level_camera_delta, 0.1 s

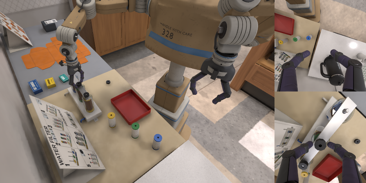R -320 709 732, 0 100 -1, 35 1 94, 37, tips 0 -27 146, 0 27 147. L 248 425 394, 0 100 0, 83 0 -56, 54, tips 0 35 146, 0 -35 147. Base. Camera 888, 3 72 69, 100 -4 0

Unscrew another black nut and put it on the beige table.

R500501500501556499499t500501500 L500500500500500500501t500500500i500500500 B500500500
